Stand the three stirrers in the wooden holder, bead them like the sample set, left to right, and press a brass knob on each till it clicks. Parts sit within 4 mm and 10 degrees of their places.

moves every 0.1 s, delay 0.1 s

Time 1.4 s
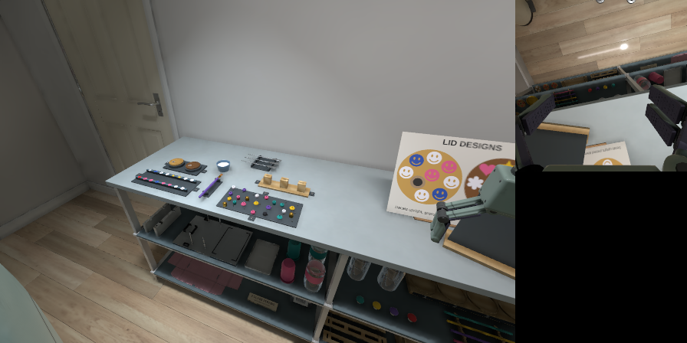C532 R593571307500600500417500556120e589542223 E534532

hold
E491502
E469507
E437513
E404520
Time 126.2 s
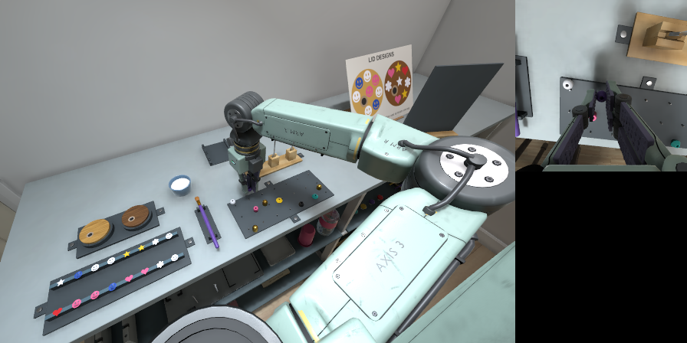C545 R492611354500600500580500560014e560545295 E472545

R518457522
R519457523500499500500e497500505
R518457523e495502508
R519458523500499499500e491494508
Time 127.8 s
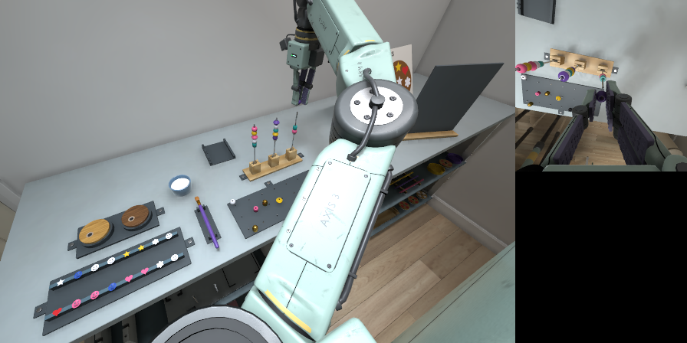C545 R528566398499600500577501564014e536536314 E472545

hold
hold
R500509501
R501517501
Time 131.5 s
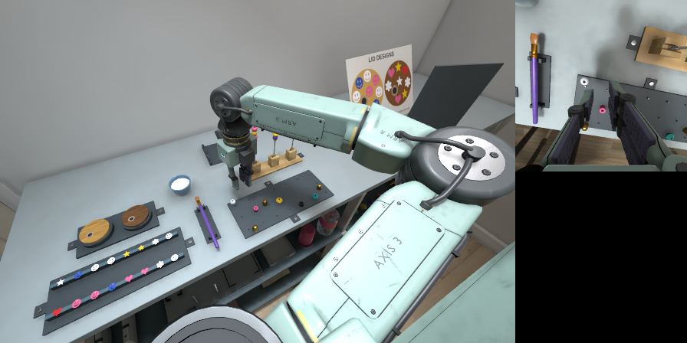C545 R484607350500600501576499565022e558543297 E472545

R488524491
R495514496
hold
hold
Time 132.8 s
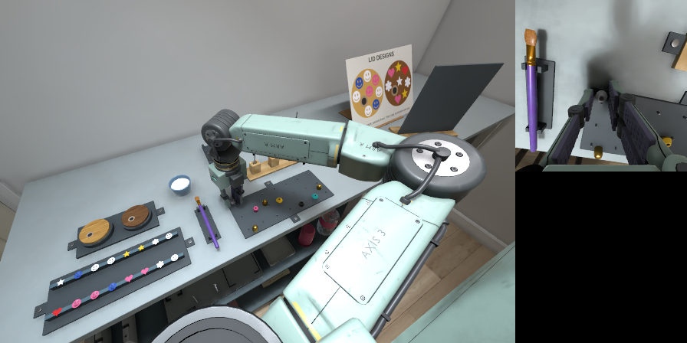C545 R479620347500600500576500565022e557548301 E472545

R500500500500499500489
hold
R500500500500500500500
hold
R500500500500500500494
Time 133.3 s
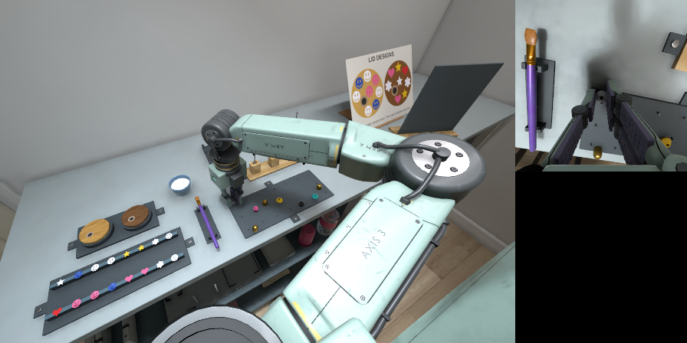C545 R479620347500600500576500565015e557548301 E472545

hold
R500497500
R501486501
R504474504
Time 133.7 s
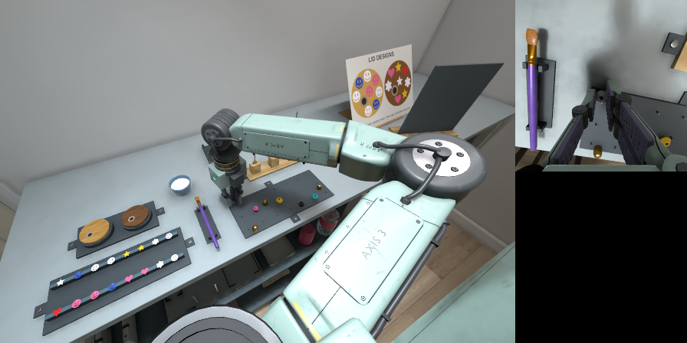C545 R479619347500600500576500565014e557548301 E472545

R512464512
R520458520
R524456525499499500500
R525456526500498499500
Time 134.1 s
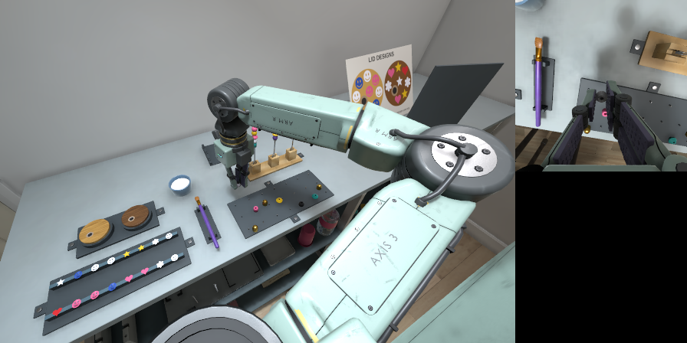C545 R485603353499600500576500565014e557543298 E472545

R525457526
R525456527500499499500
R525456526500499500500
R525458527e491495508
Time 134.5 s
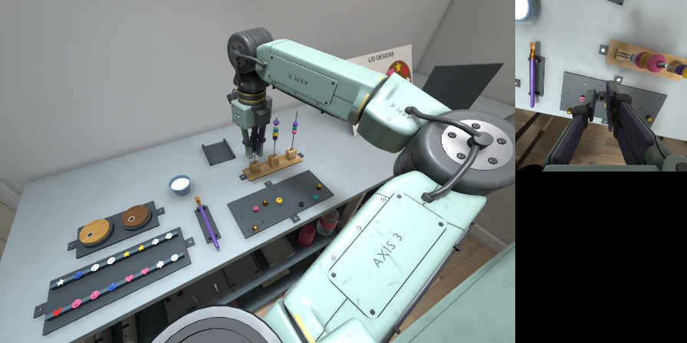C545 R496584364500600500574500567014e555537297 E472545

R528462529500499499500
R530469532500498499500
R534477536
R537485539501499499500
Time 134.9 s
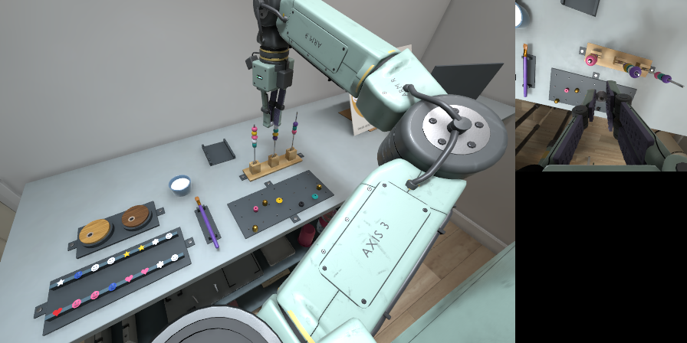C545 R508568377499600499573501568014e551535301 E472545

R539494540501499499500
R538499540501499499500
R531502533
R522502524501499498500
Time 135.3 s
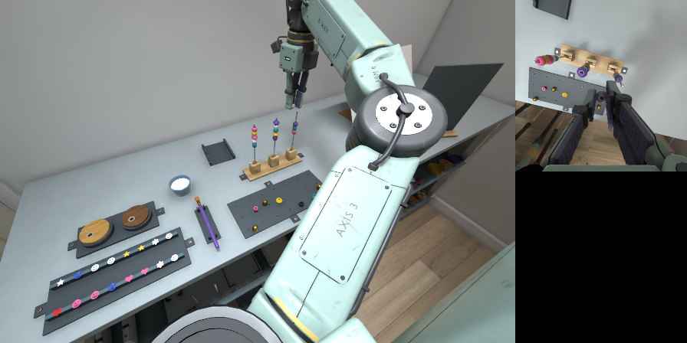C545 R524565394499600499572502569014e542536309 E472545

R512501513
hold
hold
hold
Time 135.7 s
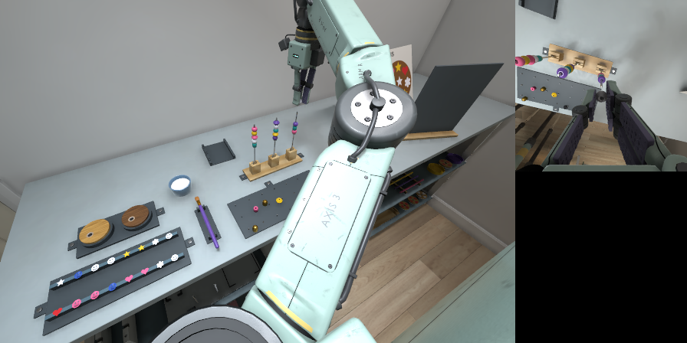C545 R528566398500600500571500570014e536536314 E472545

R499509501
R499517502
R499518501
R500514500
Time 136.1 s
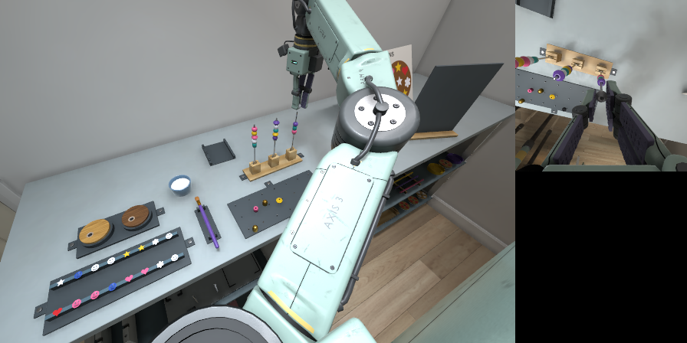C545 R528570399500600500571500570014e538538314 E472545

R500514500
R500518500500500501500
R500521500
R500519500
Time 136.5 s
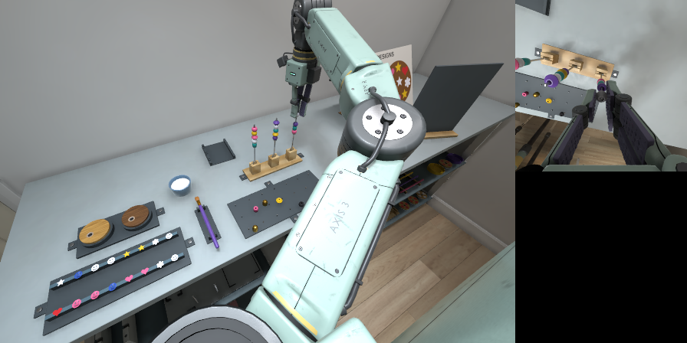C545 R528577399500600500571500570014e541541313 E472545

R501511500
R500503500
R500500500
hold
R500500500500500500510
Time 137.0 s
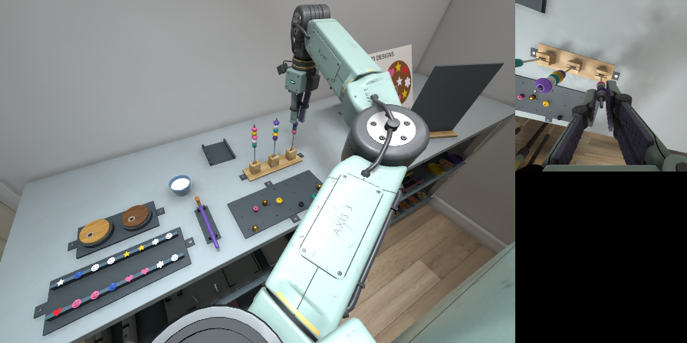C545 R528581399500600500571500570014e543544312 E472545

hold
hold
hold
R501498499
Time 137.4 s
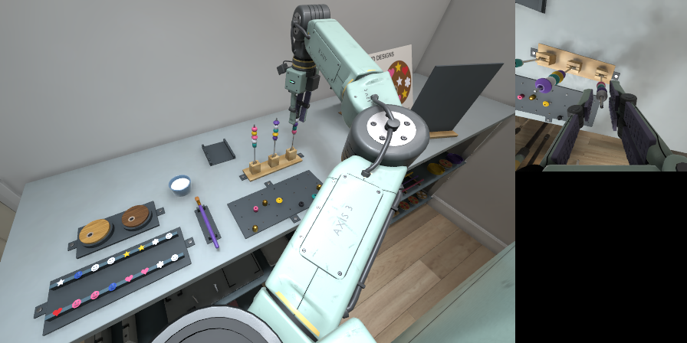C545 R528581399500600500571500570024e543544312 E472545

R504490496
R507482491
R511483479
R511492467
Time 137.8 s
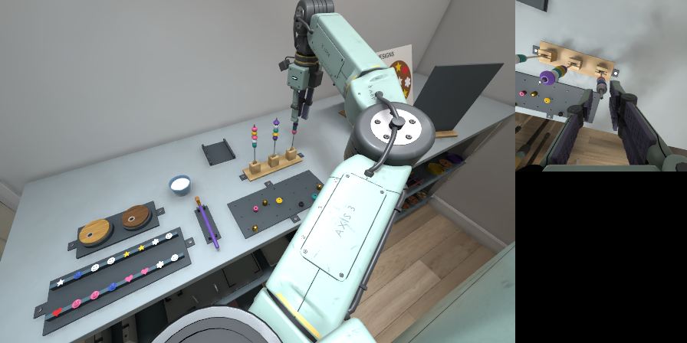C545 R530577397500600500571500570024e544542311 E472545

R502508461500499500500
R489523461500498500500
R483531462499498500500
R482532463
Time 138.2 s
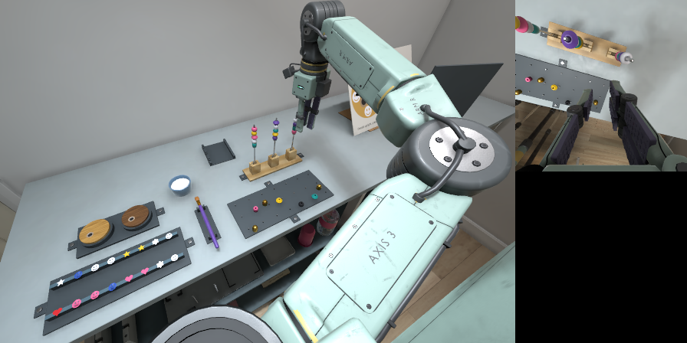C545 R530580381501600501570499571024e557541297 E472545

R482532463499498501500
R481532462
R481532462499498501500
R482533463
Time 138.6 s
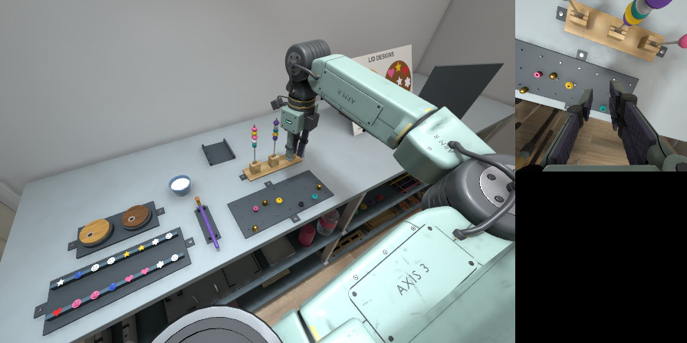C545 R523594365501600501569499573024e566546287 E472545

R483536465499499501500
R485535470499499501500
R490531480
R495524490
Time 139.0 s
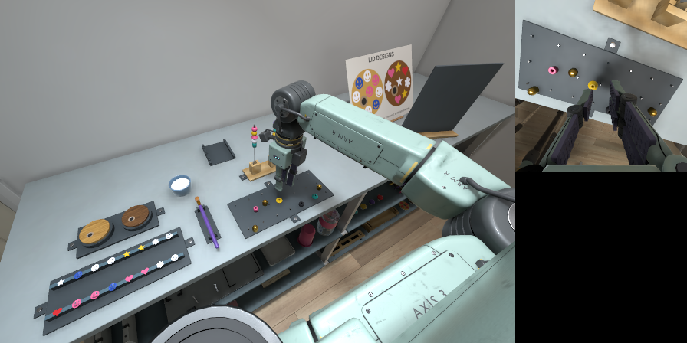C545 R516608350500600501567499574024e571552279 E472545

R498513497
hold
R500500500
hold
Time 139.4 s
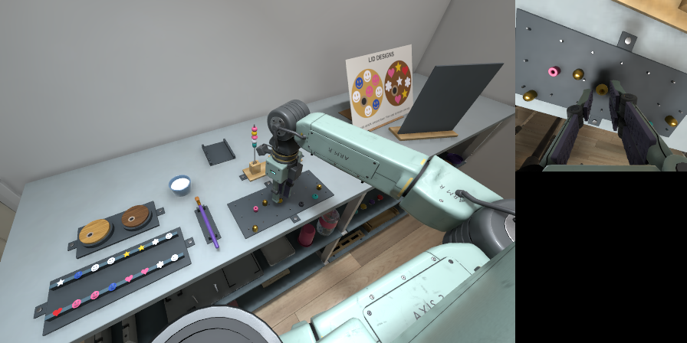C545 R514615348500600500567500574024e572555278 E472545

R500501500
R500506501
R500511501
R500513501
R500511500
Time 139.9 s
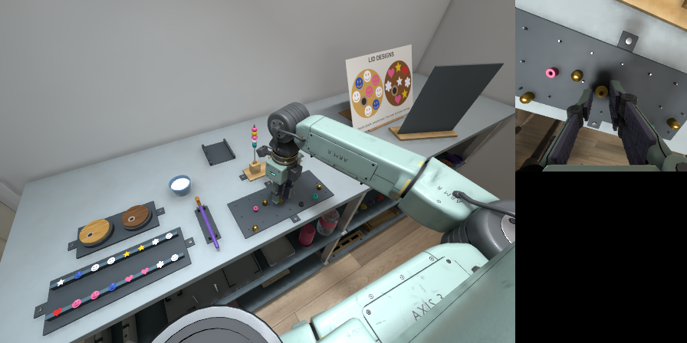C545 R514617348500600500567500574024e572556279 E472545

R500506500
hold
hold
hold
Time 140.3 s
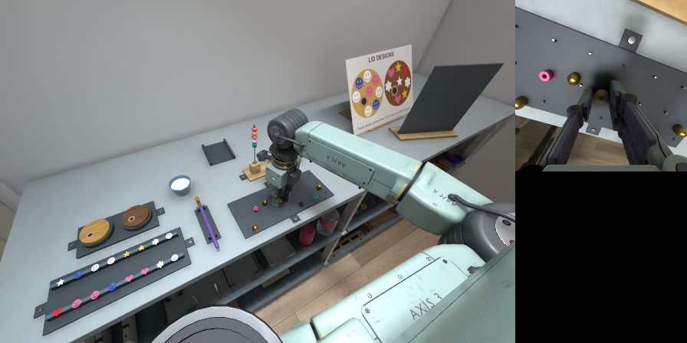C545 R514621348500600500567500574024e573558279 E472545

R500500500500499500489
hold
hold
hold
hold
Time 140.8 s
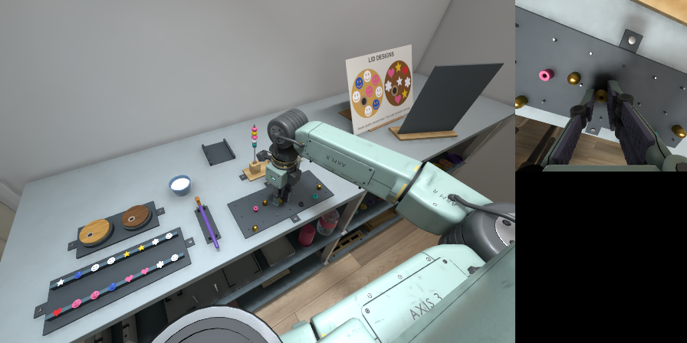C545 R514621348500600500566500575018e573558279 E472545

R500500500500500500493
R501493501500500500504
R501481503
R503469511
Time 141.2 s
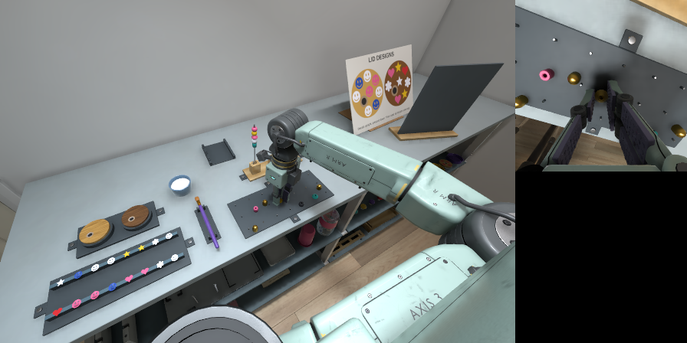C545 R514620348500600500566500575017e573557279 E472545

R506462523
R509459533
R510459537
R510460536
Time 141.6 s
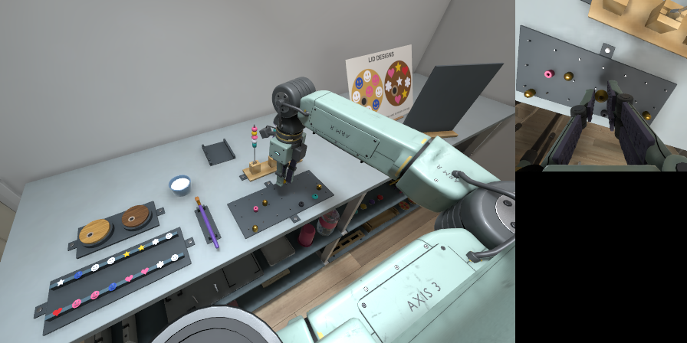C545 R517604357499600500566501575017e569551284 E472545

R511459537501501499500
R511459537
R510461537
R510461538
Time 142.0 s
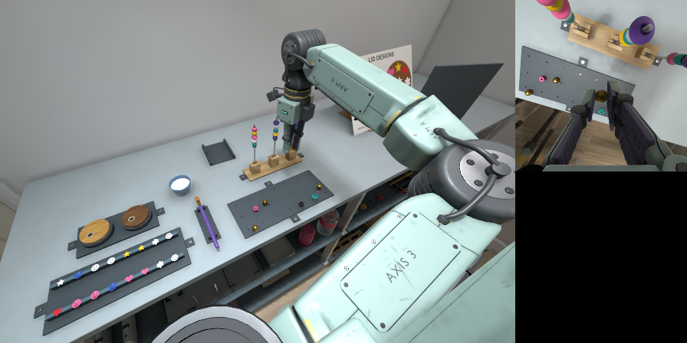C545 R521586373499600499567501574017e560543294 E472545

R511462539
R511467537501495499500
R510475533501486499500
R508485526501482499500
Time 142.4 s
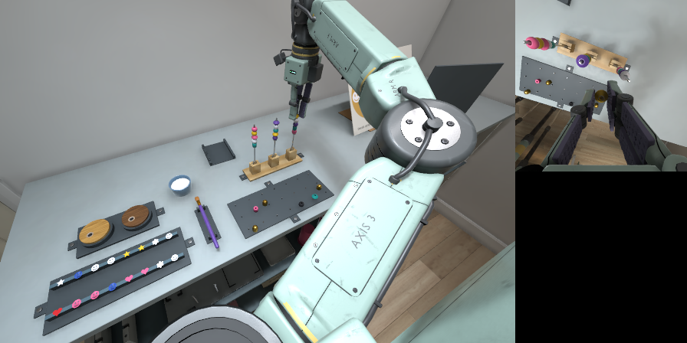C545 R526570389499600499565501576017e546538307 E472545

R506492519501484499500
R504497512501489499500
hold
R501500501500498499500
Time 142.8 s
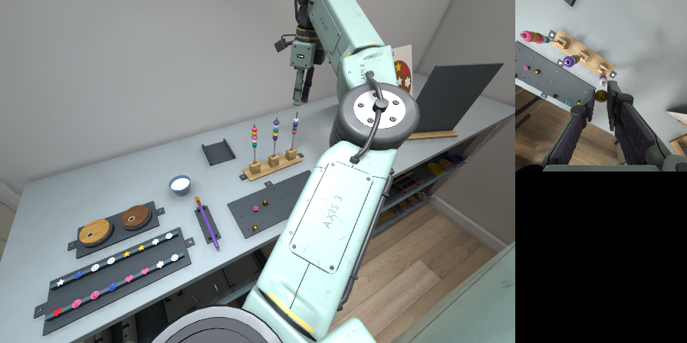C545 R528565398499600500546501589017e537537314 E472545

hold
hold
hold
R500508501
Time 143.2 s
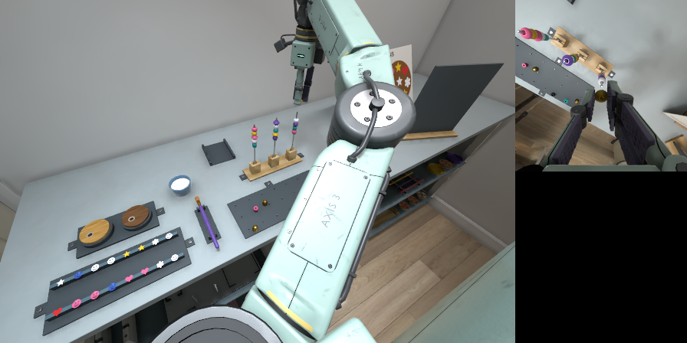C545 R528565398500600500545500589017e536537314 E472545

R500516501
R500517500
R500514500
R500512500
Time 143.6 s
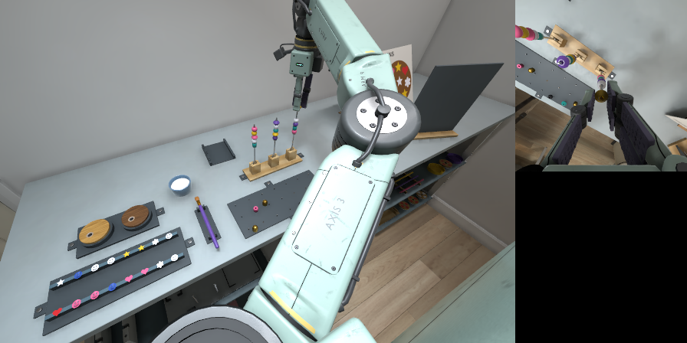C545 R528571398500600500545500589017e538539314 E472545

R500512500
R500513501
R500514501
R500510500
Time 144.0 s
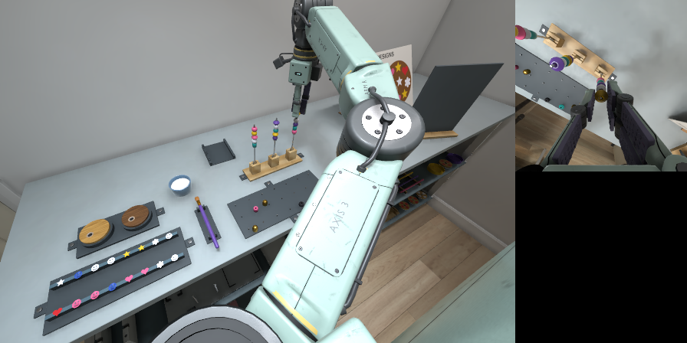C545 R528576399500600500545500589017e541541313 E472545

hold
hold
hold
R500500500500500500510
R500500500500500500507
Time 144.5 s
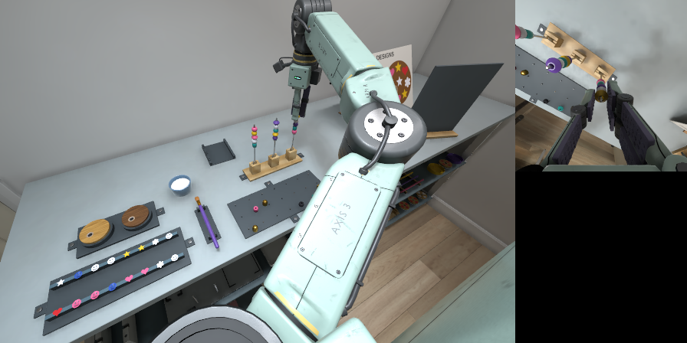C545 R528578398500600500545500589017e542543313 E472545

hold
hold
R500497500
R500487500
